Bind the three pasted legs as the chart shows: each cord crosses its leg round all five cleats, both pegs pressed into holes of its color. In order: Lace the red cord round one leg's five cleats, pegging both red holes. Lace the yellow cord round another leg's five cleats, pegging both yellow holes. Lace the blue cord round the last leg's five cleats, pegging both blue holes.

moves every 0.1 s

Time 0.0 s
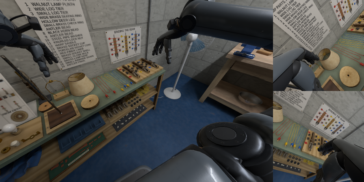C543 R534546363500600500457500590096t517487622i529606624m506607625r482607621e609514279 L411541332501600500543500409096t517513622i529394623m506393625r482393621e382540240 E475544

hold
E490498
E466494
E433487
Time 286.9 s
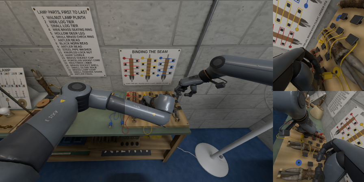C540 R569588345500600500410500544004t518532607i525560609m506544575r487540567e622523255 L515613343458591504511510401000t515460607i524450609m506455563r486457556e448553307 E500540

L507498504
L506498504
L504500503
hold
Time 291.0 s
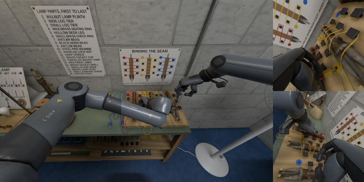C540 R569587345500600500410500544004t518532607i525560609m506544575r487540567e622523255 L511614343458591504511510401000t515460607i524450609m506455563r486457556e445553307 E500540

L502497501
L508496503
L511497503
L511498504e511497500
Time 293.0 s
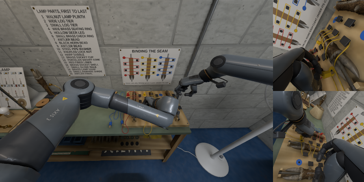C540 R569587345500600500410500544004t518532607i525560609m506544575r487540567e622523255 L517613341458591504511510401000t515460607i524450609m506455563r486457556e451550307 E500540

L490500498e494489501
R499500500 L490500498e494489501
L490499500e492490501
L490500500e493490500
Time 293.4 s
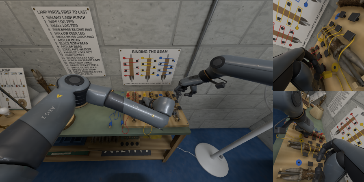C540 R569588345500600500410500544004t518532607i525560609m506544575r487540567e622523255 L513613340458591504511510401000t515460607i524450609m506455563r486457556e448546307 E500540

L492501500
L494500500
hold
hold
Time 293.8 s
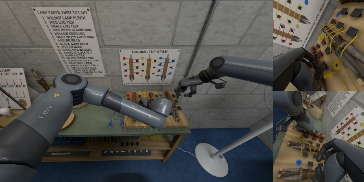C540 R569588345500600500410500544004t518532607i525560609m506544575r487540567e622523255 L511614340458591504511510401000t515460607i524450609m506455563r486457556e446545307 E500540

hold
hold
hold
hold
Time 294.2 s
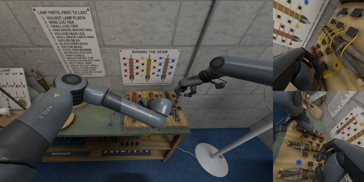C540 R569588345500600500410500544004t518532607i525560609m506544575r487540567e622523255 L511614340458591504511510401000t515460607i524450609m506455563r486457556e446545307 E500540

hold
Re500507499 L500495499
L500490497
L500485494e499486499
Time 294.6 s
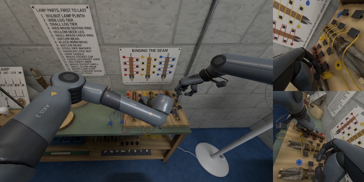C540 R569586345500600500410500544004t518532607i525560609m506544575r487540567e622523255 L511609339458591504511510401000t515460607i524450609m506455563r486457556e445543307 E500540

L500481492500502500500e500475498
L501480489500505500500e495479498
L500481488500507500500e491486498
L495487489499507500500e487491498
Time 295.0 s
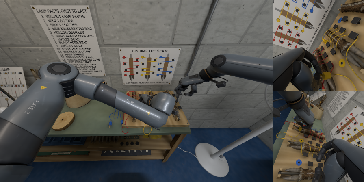C540 R569586345500600500410500544004t518532607i525560609m506544575r487540567e622523255 L511602335458591508503510401000t515460607i524450609m506455563r486457556e444535306 E500540

L489495492499505500500e486492497
L488504497e489497498
L490510502e490505500
L494514505e496507501
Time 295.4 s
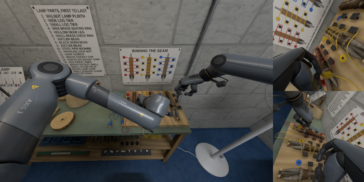C540 R569586345500600500410500544004t518532607i525560609m506544575r487540567e622523255 L506604334459591508500509400000t515460607i524450609m506455563r486457556e438534305 E500540

L497516506
L500515507
L502513508500499500500
L505508510500496500500
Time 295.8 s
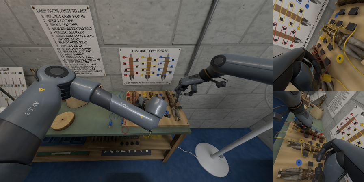C540 R569586345500600500410500544004t518532607i525560609m506544575r487540567e622523255 L507610338458591508502509400000t515460607i524450609m506455563r486457556e439538306 E500540

L508504511500494500500
L510501510501494500500
L511500509501495500500
L510500508500496500500
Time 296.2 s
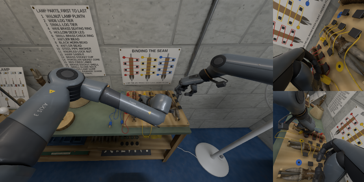C540 R569586345500600500410500544004t518532607i525560609m506544575r487540567e622523255 L510610341458591505510509401000t515460607i524450609m506455563r486457556e446540307 E500540

L509500506
L509500504
L510500504
L510500504
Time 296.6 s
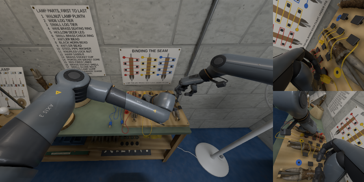C540 R569586345500600500410500544004t518532607i525560609m506544575r487540567e622523255 L515611344458591503512509401000t515460607i524450609m506455563r486457556e450541307 E500540

L509500504
L508500502
L506499502
hold
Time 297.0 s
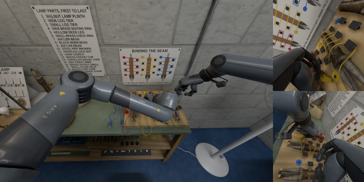C540 R569586345500600500410500544004t518532607i525560609m506544575r487540567e622523255 L518611345458591503511509401000t515460607i524450609m506455563r486457556e454542307 E500540

hold
hold
hold
hold
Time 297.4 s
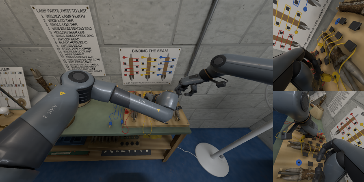C540 R569586345500600500410500544004t518532607i525560609m506544575r487540567e622523255 L518610345458591504511509401000t515460607i524450609m506455563r486457556e454542307 E500540

hold
L500496499
L500491499
L501486499e502489499
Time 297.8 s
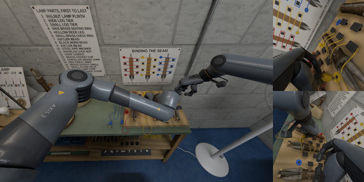C540 R569586345500600500410500544004t518532607i525560609m506544575r487540567e622523255 L518608345458591504511509401000t515460607i524450609m506455563r486457556e453541307 E500540

L503483498e501490499
L508485497e506495499
L511491498e509498499
L509502499e510501499
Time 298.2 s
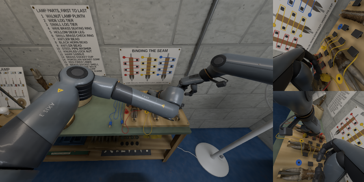C540 R569586345500600500410500544004t518532607i525560609m506544575r487540567e622523255 L522603344458591504511509401000t515460607i524450609m506455563r486457556e455538306 E500540

L504511500
L500516500
L497516501
L493512501
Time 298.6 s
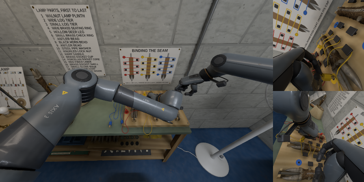C540 R569586345500600500410500544004t518532607i525560609m506544575r487540567e622523255 L522608344458591503511509401000t515460607i524450609m506455563r486457556e457541306 E500540

L491507502
L492503502
L494502501
hold
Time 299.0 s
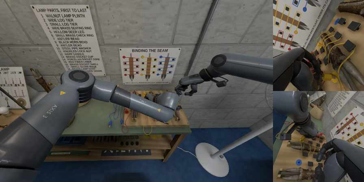C540 R569586345500600500410500544004t518532607i525560609m506544575r487540567e622523255 L518611345458591504511509401000t515460607i524450609m506455563r486457556e454542307 E500540

hold
hold
hold
L499500501
